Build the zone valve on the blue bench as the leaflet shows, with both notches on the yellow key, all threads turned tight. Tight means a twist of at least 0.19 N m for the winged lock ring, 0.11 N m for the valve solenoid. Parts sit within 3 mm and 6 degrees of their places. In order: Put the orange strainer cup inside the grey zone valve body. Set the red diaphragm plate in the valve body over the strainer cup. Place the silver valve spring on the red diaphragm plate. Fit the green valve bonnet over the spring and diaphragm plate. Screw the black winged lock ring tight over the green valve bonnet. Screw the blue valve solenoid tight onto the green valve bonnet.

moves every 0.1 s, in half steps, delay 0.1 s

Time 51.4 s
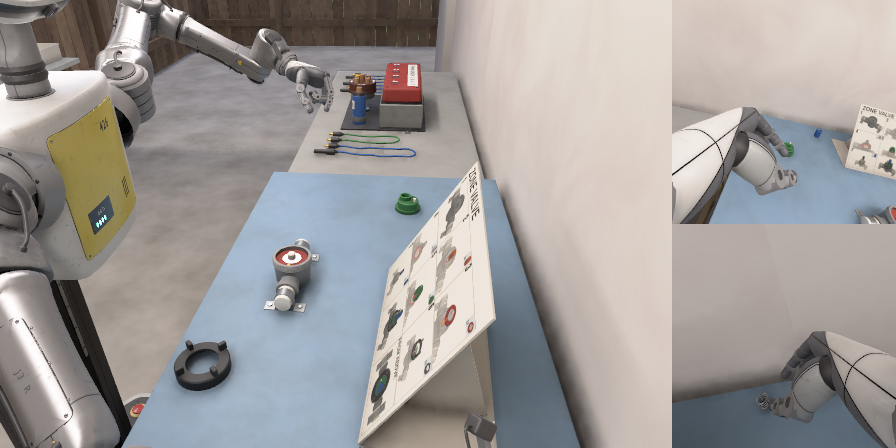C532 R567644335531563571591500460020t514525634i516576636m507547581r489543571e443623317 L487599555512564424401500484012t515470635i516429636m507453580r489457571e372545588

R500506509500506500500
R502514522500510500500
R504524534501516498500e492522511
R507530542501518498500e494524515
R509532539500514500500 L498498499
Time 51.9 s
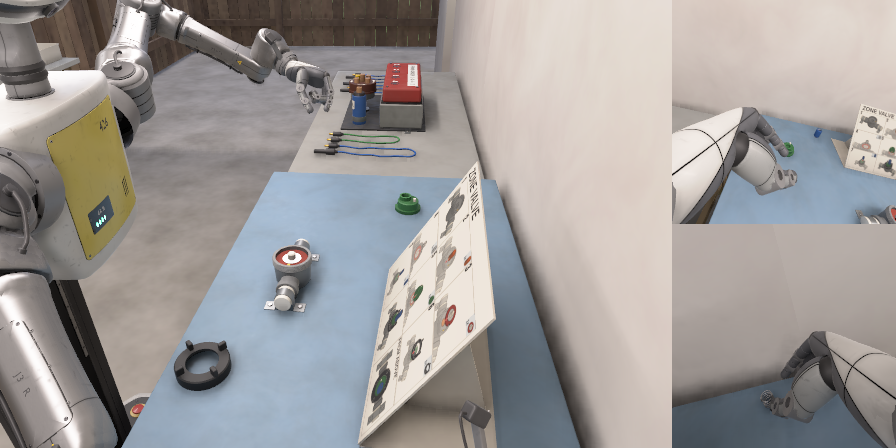C532 R569648340538562568588500452020t514525634i516576636m507547581r489543571e442626318 L487599555512564424401500484012t515470635i516429636m507453580r489457571e372545588

R510528533500508500500
R512520525
R510518519
R505508512
hold
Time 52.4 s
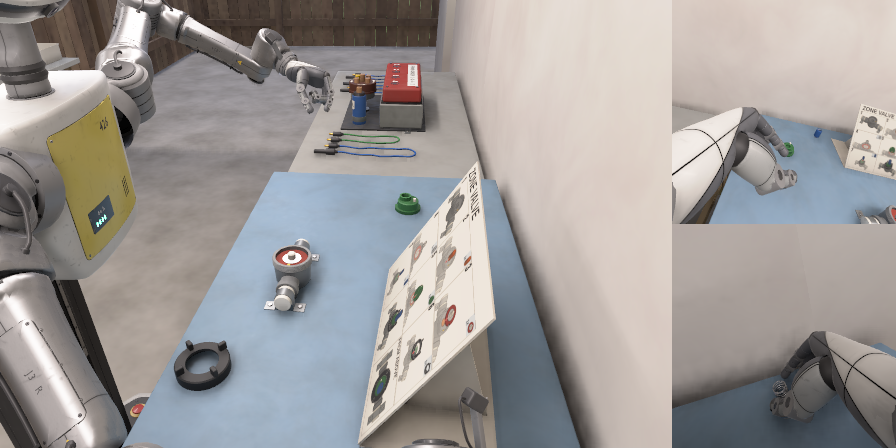C532 R572655347541562567585500448020t514525634i516576636m507547581r489543571e443629322 L487600555512564424401500484012t515470635i516429636m507453580r489457571e372545588

hold
Rt501503500i500497500
Rt501507500i500494500
Ri500494500
Rt501505500i500494500
Ri500497500
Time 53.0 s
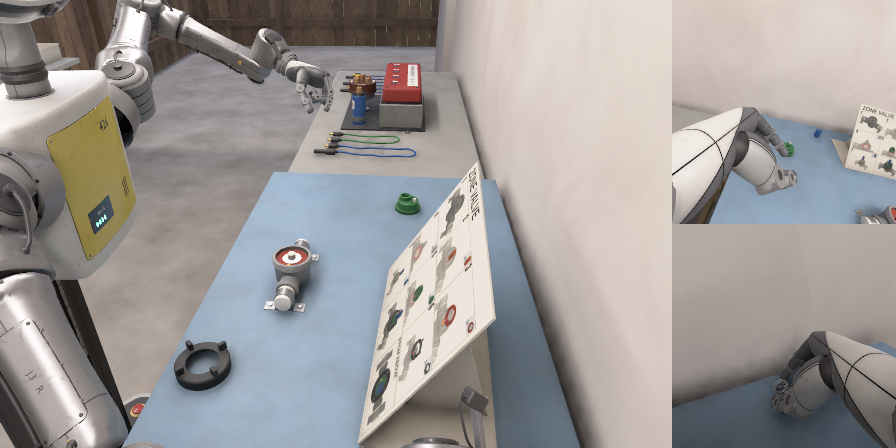C532 R572655347541562566585500448012t515531635i516571636m507547580r489543571e443629322 L487599555512564424401500484012t515470635i516429636m507453580r489457571e372545588

Rt501505499i501494499m500500499r500500499
Rt501509497i502490497m500500497r500500497
Rt501512496i502488496m500500496r500500497
R498496499t501511497r500500497
R498480499t501512497m500500497r500500497
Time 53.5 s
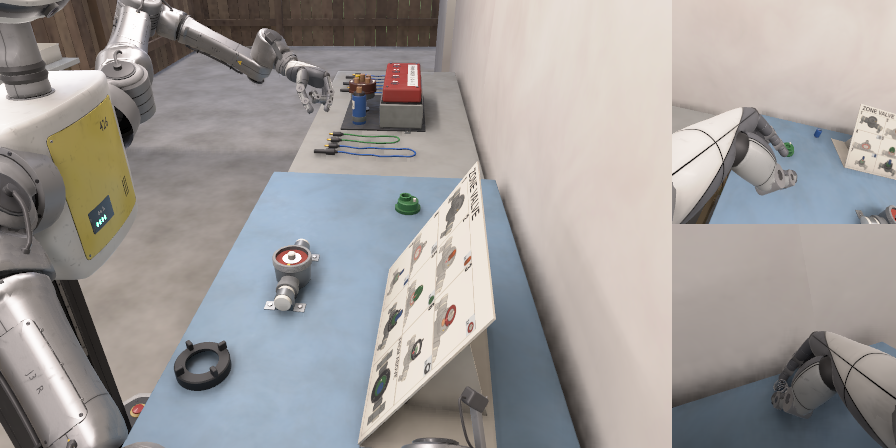C532 R572655347541562566585500448007t516533634i517567635m507547578r489543569e443629322 L487599555512564424401500484012t515470635i516429636m507453580r489457571e372545588

R498460499t501512497m500500497r500500497
R496448498t501512497m500500497r500500497
R498452499t501512497m500500497r500501497
R498468499
Rt501512497m500500497r500501497
